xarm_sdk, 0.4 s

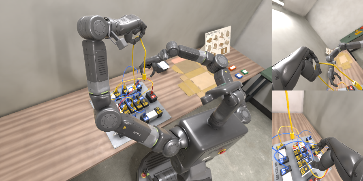R 480 122 1144, -23 21 -95, 67 75 0, 45, tips 15 17 124, 24 76 125, 6 77 125, -10 40 66, -21 39 59. L 349 273 1505, 21 -54 -81, -28 76 -58, 0, tips 18 -38 107, 19 -52 108, 6 -45 63, -10 -43 56, -22 -42 51. Base. Camera -169 534 1863, 57 -31 -76, -37 -92 10
right.set_servo_cartesian([480.2, 122.5, 1143.8, 180.0, -18.1, 138.2])
right.set_gripper_position(398)
right.move_thumb(14.7, 16.8, 124.0)
right.move_index(23.8, 76.5, 125.2)
right.move_middle(6.1, 77.1, 125.4)
right.move_ring(-9.7, 40.3, 65.9)
right.move_little(-21.2, 38.7, 59.3)
left.set_servo_cartesian([348.7, 272.7, 1505.0, -144.4, 0.4, -159.2])
left.set_gripper_position(0)
left.move_thumb(17.6, -37.9, 107.1)
left.move_index(19.0, -52.5, 108.2)
left.move_middle(6.3, -44.8, 62.6)
left.move_ring(-9.7, -43.1, 55.7)
left.move_little(-22.0, -41.9, 51.0)
base.move(0.0, 0.0, 0.0)

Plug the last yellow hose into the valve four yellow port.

right.set_servo_cartesian([479.5, 184.1, 1139.0, 179.4, -17.9, 131.2])
right.set_gripper_position(399)
right.move_thumb(14.8, 16.7, 124.0)
right.move_index(23.7, 76.5, 125.2)
right.move_middle(6.0, 77.2, 125.4)
right.move_ring(-10.4, 40.1, 65.9)
right.move_little(-20.9, 38.7, 59.4)
left.set_servo_cartesian([357.0, 239.2, 1508.2, -144.3, 0.2, -164.5])
left.set_gripper_position(1)
left.move_thumb(18.5, -46.1, 102.3)
left.move_index(20.6, -44.6, 103.4)
left.move_middle(6.3, -44.3, 63.0)
left.move_ring(-9.8, -42.6, 55.8)
left.move_little(-21.4, -41.0, 51.7)
base.move(0.0, -0.1, 0.0)
